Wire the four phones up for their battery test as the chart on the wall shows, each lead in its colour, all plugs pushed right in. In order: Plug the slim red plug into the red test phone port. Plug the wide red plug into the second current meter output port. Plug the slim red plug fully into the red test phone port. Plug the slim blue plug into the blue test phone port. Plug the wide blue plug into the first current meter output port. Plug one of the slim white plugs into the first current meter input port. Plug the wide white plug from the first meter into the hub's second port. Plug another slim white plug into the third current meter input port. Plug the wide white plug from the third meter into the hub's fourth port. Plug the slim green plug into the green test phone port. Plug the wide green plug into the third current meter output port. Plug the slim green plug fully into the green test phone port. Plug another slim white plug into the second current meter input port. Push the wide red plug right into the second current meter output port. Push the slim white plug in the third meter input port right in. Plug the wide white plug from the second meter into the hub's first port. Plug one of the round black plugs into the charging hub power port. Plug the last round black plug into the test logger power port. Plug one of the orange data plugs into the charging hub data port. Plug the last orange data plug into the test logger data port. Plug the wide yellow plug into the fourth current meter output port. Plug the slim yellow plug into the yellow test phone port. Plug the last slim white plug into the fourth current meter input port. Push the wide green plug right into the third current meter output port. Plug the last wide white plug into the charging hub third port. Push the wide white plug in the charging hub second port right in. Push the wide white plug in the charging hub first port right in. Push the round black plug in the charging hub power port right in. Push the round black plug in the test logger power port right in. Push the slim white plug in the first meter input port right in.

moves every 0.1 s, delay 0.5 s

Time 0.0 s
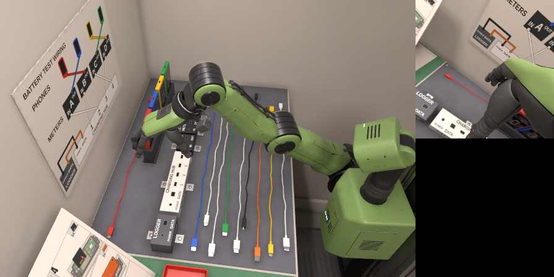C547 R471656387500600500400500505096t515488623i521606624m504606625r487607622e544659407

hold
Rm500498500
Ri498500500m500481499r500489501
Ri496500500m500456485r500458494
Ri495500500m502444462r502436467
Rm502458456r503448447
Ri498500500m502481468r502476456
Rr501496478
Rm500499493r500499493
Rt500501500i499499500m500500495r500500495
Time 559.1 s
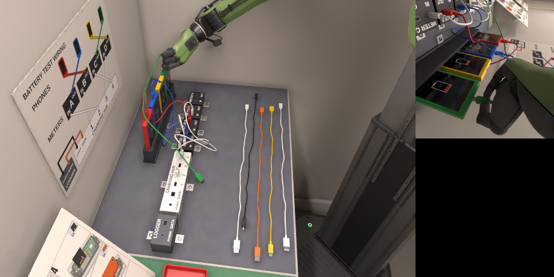C547 R460665494415550514486504401002t517534606i518557608m507545564r490543557e555591492

hold
R500500500499500500500
R500499501498500499500
R500499500497501499500
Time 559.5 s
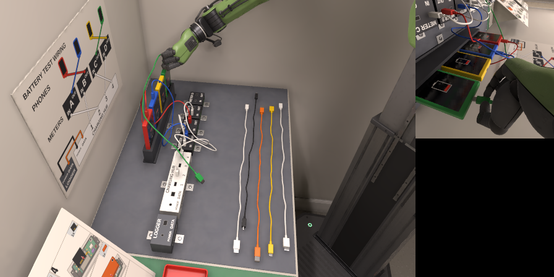C547 R460665493414550515486504401002t517534606i519557609m507545563r490543556e555591492

R500499500497501500500t501507497i501493496
R500500499497501501500t501504498i501495497
R500501499
R500501500499501501500m500500501r500500501
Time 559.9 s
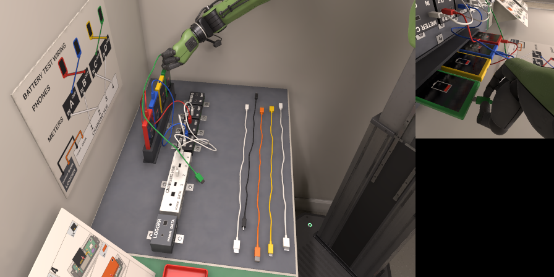C547 R460665493414549514486504401002t517534606i518557609m507545563r490543556e555591492

Rt502505498
R500501500t502506498i501494497
Rt502507497i501493496m500500499r500500499
R501501500t502508497i502492496
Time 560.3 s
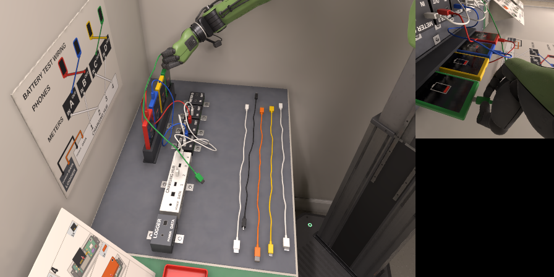C547 R460665494415550513485500401002t516534606i518557609m507545563r490543556e554592491

Rt502509496i502491495
R500502500
Rt502509496
hold
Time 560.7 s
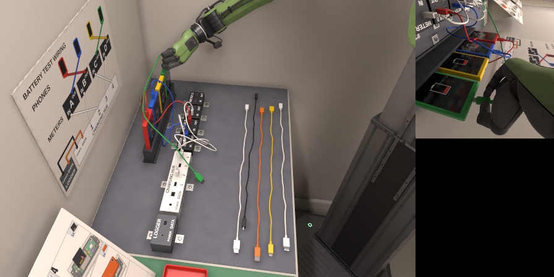C547 R460665494414550513484499401002t516534606i519557609m507545564r490543557e554593490

R500502500
hold
hold
Rt503514493i502486491m500500501r500500501
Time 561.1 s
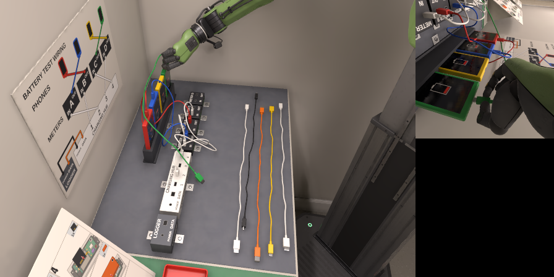C547 R460665494414550513484499401002t516534606i519557609m507545563r490543556e554593490

R501502500t504520488i504480486
Rt504521488
R501503501t504521487
Rm500500499r500500499
R500502501500501500500
hold
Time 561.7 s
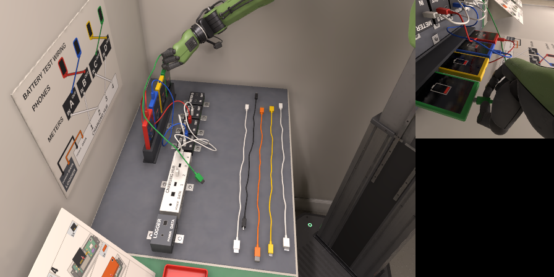C547 R460665494414550513484499401001t516534606i519557609m507545563r490543556e554593490

R500503501
hold
R501503500
hold
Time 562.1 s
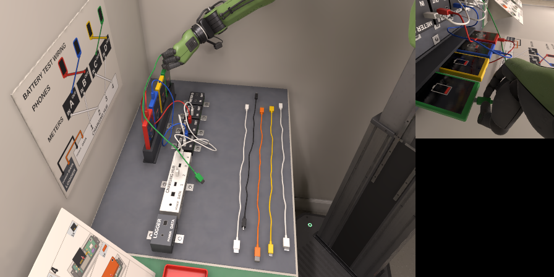C547 R461665494414550513484499401001t516535606i518557609m507545563r490543556e554593490

R501503501
hold
hold
hold
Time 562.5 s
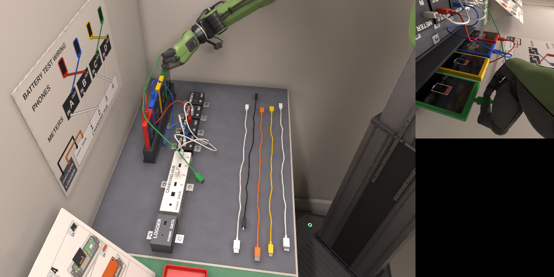C547 R461666494414549514483499401001t515535606i518558609m507545563r490543556e554593490

R501504501
R501504501500500501500
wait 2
R500503502500501499500
R500503502500501498500
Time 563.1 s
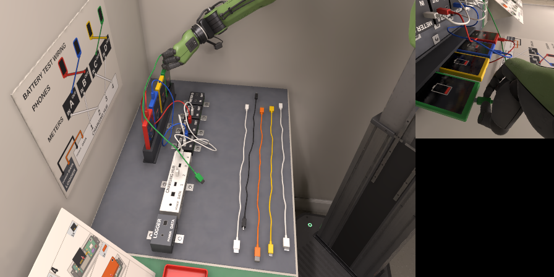C547 R461666494414549514483499401001t515535606i518558609m507545563r490543556e554593490

R500503503
R500502504500501499500
hold
R500503503501501499500
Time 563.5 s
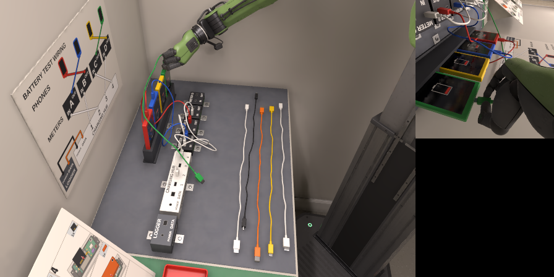C547 R461666494414548513484498401001t515535606i518558609m507545563r490543556e554594490

R501503503
R502504503500501499500
hold
R501504503
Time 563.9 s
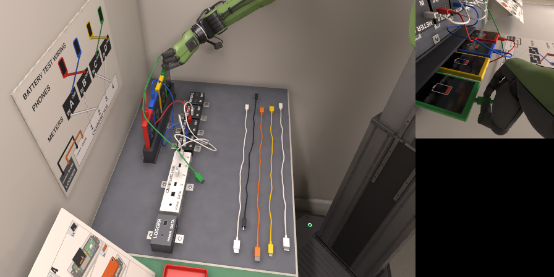C547 R461666494415550514483499402001t515535606i518558609m507545563r490543556e554593490

hold
hold
hold
R501505503500501500500
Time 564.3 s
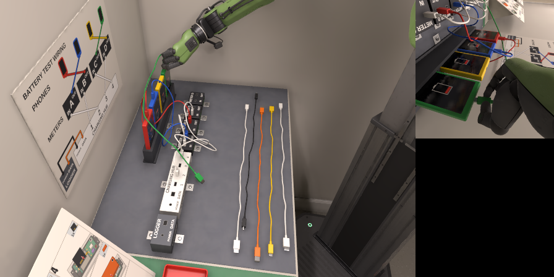C547 R461666494415551515482499402001t515535606i518558609m507545563r490543556e554593490

R501505503499501500500
R501504503498501500500
R501505503498501500500
R501505503498502499500
R502505503498502498500
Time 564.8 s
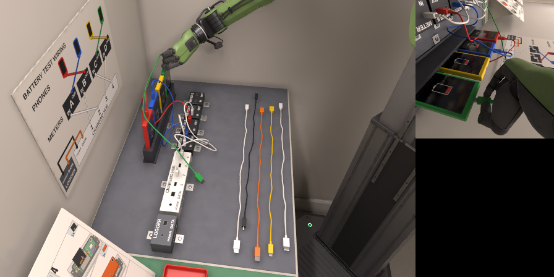C547 R461666494415551515482499402001t515535606i518558609m507545563r490543556e554593490

R501504503499501499500
R500505503500501501500
hold
R502505503500501499500
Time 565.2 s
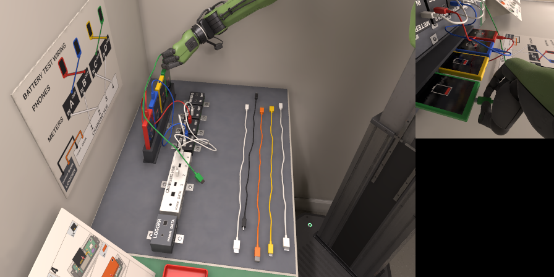C547 R461666494415551514481496402001t515535606i518558609m507545563r490543556e554594489

R502505503500501499500
R501505503500501500500
hold
hold
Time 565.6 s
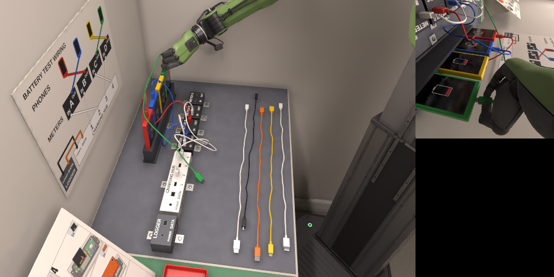C547 R460666494415551515480494402001t514536605i518558609m507545563r490543556e554594489

hold
Ri505478484
R501504503501500499500
R501501503502500498500
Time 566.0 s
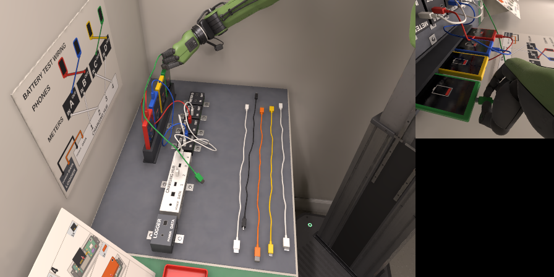C547 R461666494415551514480494402001t514536605i518558609m507545563r490543556e554595489

R500500502502499498500
R500500501502498501500
R500501500502498503500
R501501499501499503500
R500502500501499502500
R499502500501500501500
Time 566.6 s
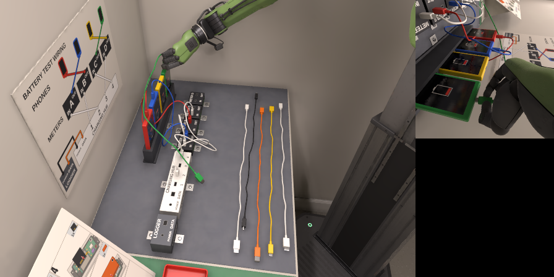C547 R461666494416552515480495402001t515536605i518558609m507545563r490543556e554594490

hold
R501502501
R501503501
hold
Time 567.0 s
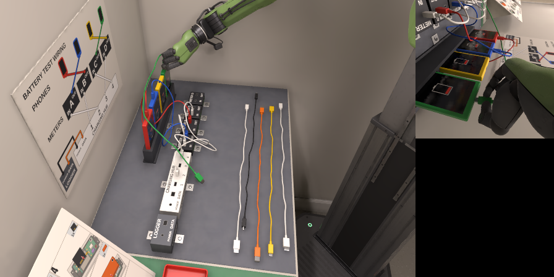C547 R461666494414550514482497402001t515535606i519558609m507545563r490543556e554594489

hold
R500503501
R500504501500501500500
R500505501
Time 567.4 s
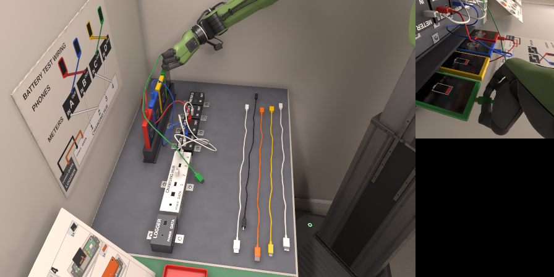C547 R461666494414549514483497402001t515535606i519558609m507545563r490543556e554594489

R501506501
R501506501500501500500
hold
hold
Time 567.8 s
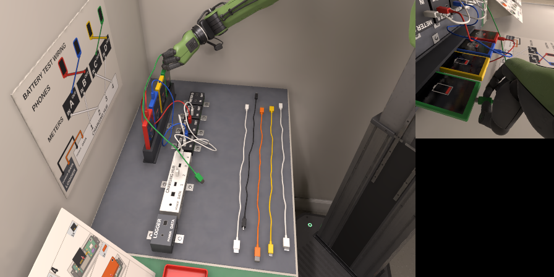C547 R461666494414549514483497402001t515535606i518558609m507545563r490543556e554594489

hold
R500505502
R500505502501501501500
R500505503
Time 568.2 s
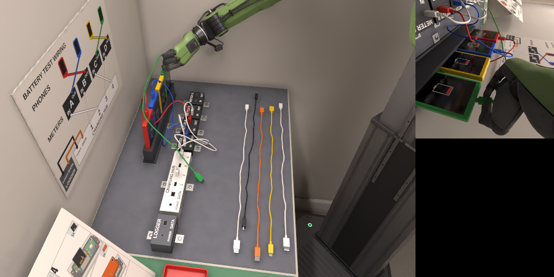C547 R461666494414548515482497402001t514535605i518558609m507545563r490543556e554595489

R500506503
R500506503
R501506503
hold
R500506504501501501500
R501507504
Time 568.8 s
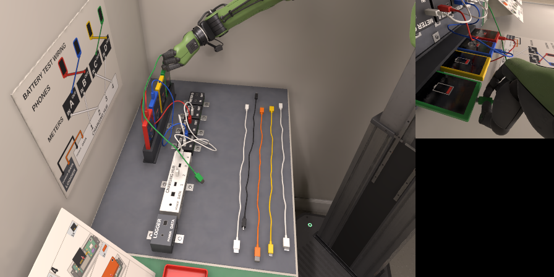C547 R461666494413547515482498402001t514536605i518558609m507545563r490543556e554596488

R502507504500501500500
hold
R501505503
hold
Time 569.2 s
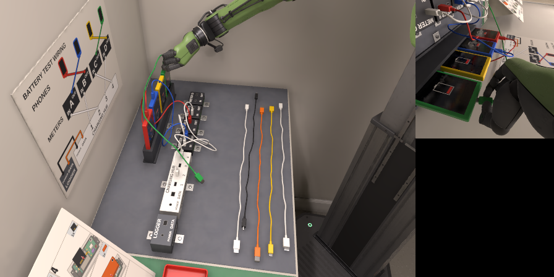C547 R461667494413547515482498402001t514536605i518558609m507545563r490543556e554596488

hold
hold
hold
hold
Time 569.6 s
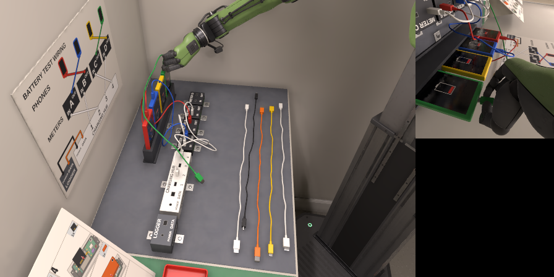C547 R461667494412546515482498402001t514536605i518558610m507545563r490543556e554597487

hold
hold
hold
hold
hold
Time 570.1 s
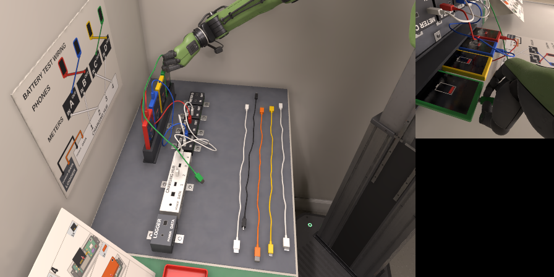C547 R460667494412546516481498402000t514536605i518558609m507545563r490543556e554597487

hold
hold
hold
hold
hold
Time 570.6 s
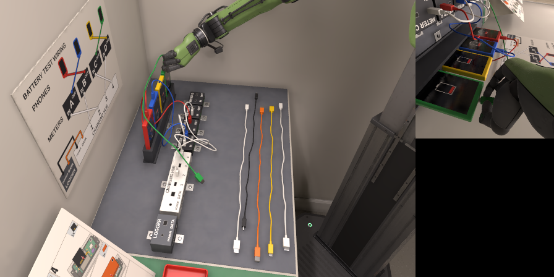C547 R461667494412546516481498402000t514536605i518558609m507545563r490543556e554597487

hold
hold
hold
hold
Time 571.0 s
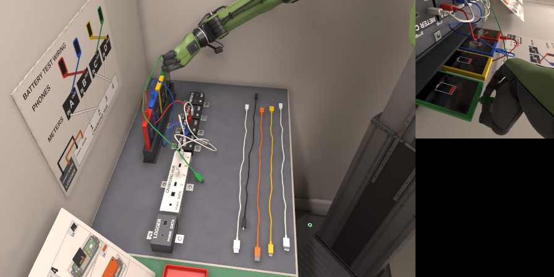C547 R460667494412546516481498402000t514537605i518558609m507545563r490543556e554597487

hold
hold
hold
hold
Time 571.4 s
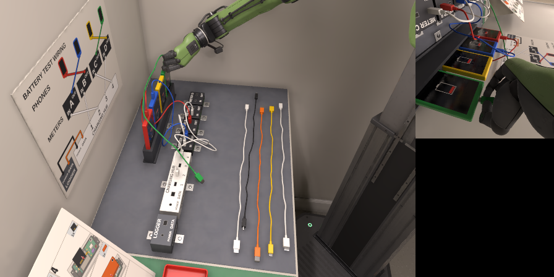C547 R460667494412546516481498402000t514537605i518558609m507545563r490543556e554597487

hold
hold
hold
hold
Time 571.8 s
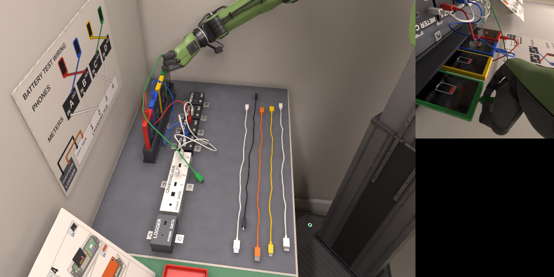C547 R461668494413546516481498402000t514537604i519557609m507545563r490543556e554597487

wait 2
Rt506519489
R500502502500500499500t506517491i504481487m500500501r500500501
R499500501500500498500t505508497i502491494m500499505r500499505
Rt504498502i500501498m499501508r500498508
Rt503495503i499505499m499499509r500499507
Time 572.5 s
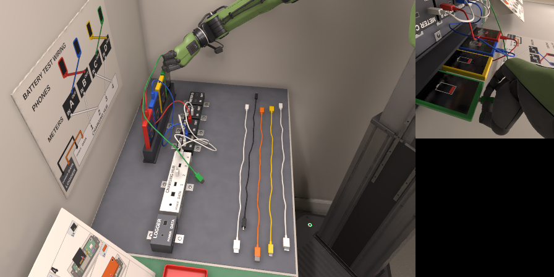C547 R461668494413546516481498402000t514536605i518558609m507545563r490543556e554597487

R499500501501500501500t503494502i499505499m500499507r500499505
R497497500501499502500i499504499m500500502r500499503
R496496499500499502500t500499499m500500502
R496496499500500502500i499501500
Ri500499501
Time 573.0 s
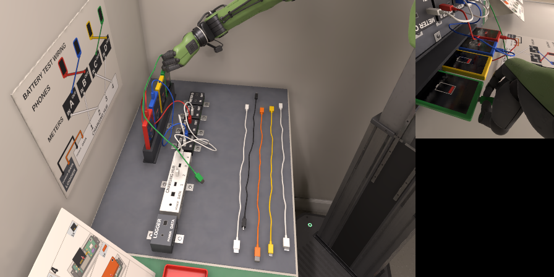C547 R460667494413547516481498402000t516536605i519558608m507544567r490542560e554596488

R499499499
hold
hold
hold
